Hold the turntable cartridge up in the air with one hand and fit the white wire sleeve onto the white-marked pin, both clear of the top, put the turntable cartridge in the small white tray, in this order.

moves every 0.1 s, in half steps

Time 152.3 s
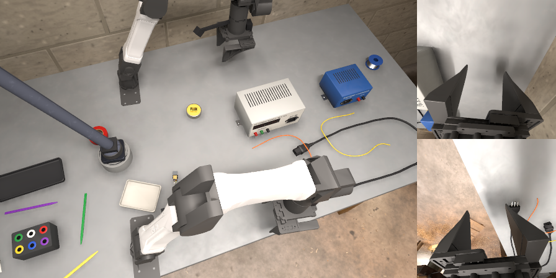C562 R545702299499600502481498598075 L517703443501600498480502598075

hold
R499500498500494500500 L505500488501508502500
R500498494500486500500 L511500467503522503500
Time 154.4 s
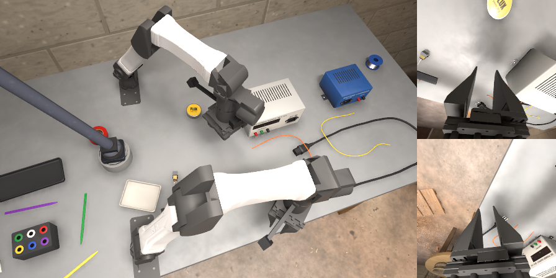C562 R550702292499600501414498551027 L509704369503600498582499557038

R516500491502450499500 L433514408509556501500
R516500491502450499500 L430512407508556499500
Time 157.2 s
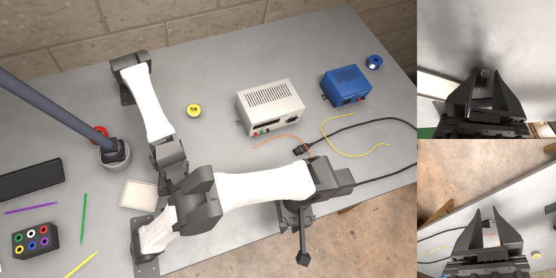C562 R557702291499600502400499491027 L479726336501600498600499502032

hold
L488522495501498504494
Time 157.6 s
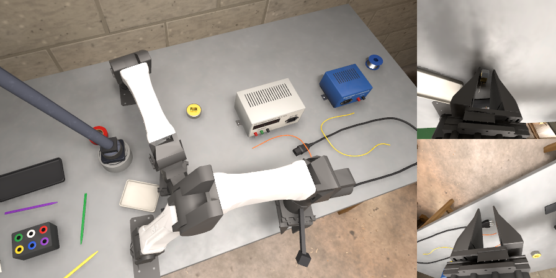C562 R557702291499600502400499491027 L479726336501600498600499502020

hold
L488520495501498504494
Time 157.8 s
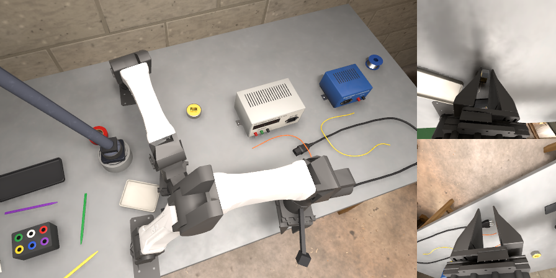C562 R557702291499600502400499491027 L479726336501600498600499502014

hold
L490520495501498504495
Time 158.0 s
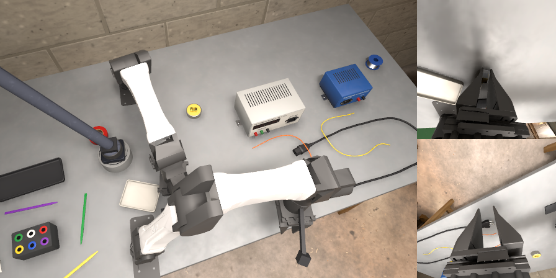C562 R557702291499600502400499491027 L479726336501600498600499502014

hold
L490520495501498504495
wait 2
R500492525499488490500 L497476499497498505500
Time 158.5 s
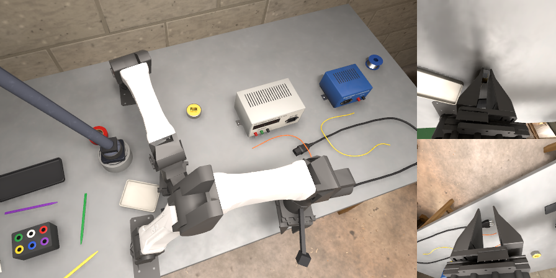C562 R557702291499600502400499491027 L479726336501600498600499502013

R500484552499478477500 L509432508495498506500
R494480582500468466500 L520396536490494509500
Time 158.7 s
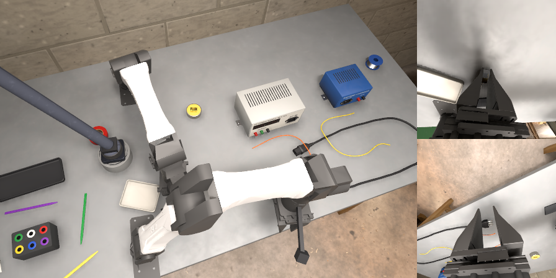C562 R556703294500600501401500487027 L480724336500600498600500503013

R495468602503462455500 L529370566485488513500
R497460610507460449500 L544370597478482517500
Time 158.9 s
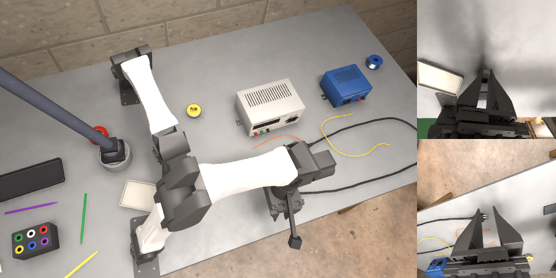C562 R553702302507600502403507477027 L483717339498600495600502506014

R498460608510462446500 L548382617474480519500
R493468603513464448500 L535412638476480524500
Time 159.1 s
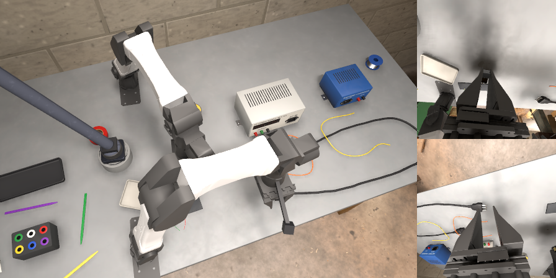C562 R551700308514599505406515470027 L487709346498599488599504512014

R487472603515464449500 L518444648482482531500
R478472603518464450500 L507468647482482535500
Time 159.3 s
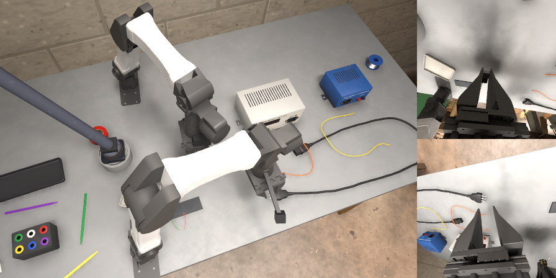C562 R547699318524597511412526460027 L492704360493598483597511521013

R472470603520464450500 L503474635479482534500
R464466604522464449500 L498474614475484527500
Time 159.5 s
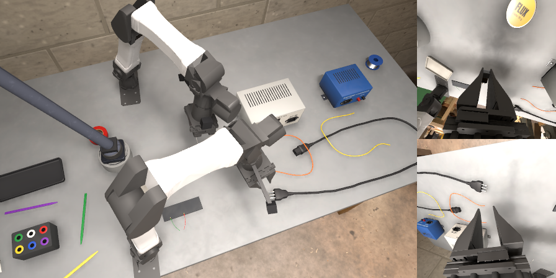C562 R543699325531593518419536453027 L494704371487597479594519528013

R456468600524464450500 L492470587473488521500
R452468595527466454500 L485470559475494514500
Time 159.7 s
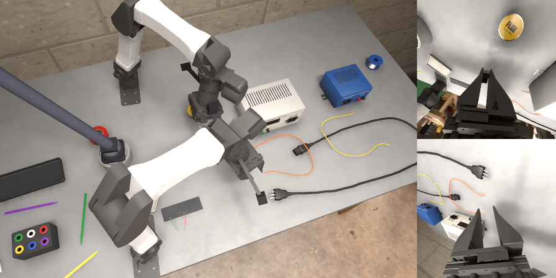C562 R538698332537589526428545448027 L495703378484595473592524532013

R451468589530466455500 L481474540478498511500
R443468585532466456500 L478480522
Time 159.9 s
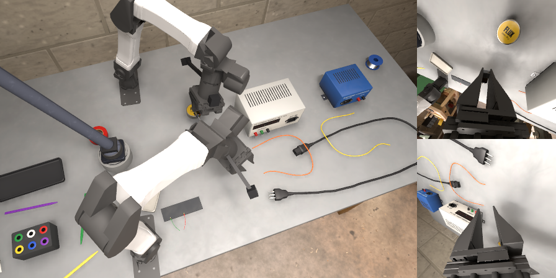C562 R534697337540586532434551445027 L495702381484594470591526532013

R436466583535466457500 L478484511
R431466579537466459500 L480486504491504505500
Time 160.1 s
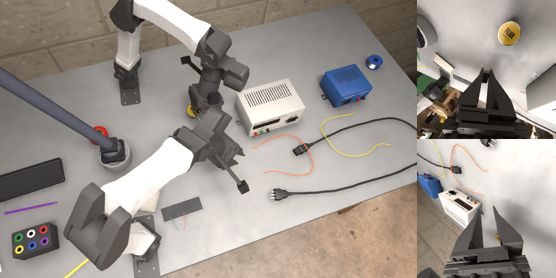C562 R526697344543579544446562443027 L495702381482593468591528531013

R427466574540468462500
R424464564541468464500
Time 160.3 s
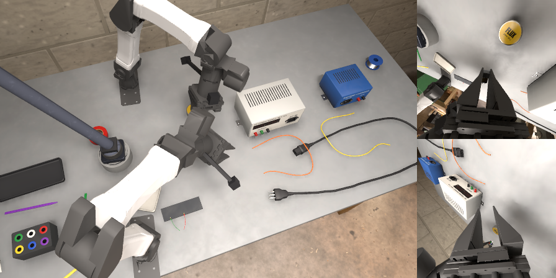C562 R519696348544572554456569443027 L495701381482593467591529531013

R419464557544468467500
R418464551545470471500
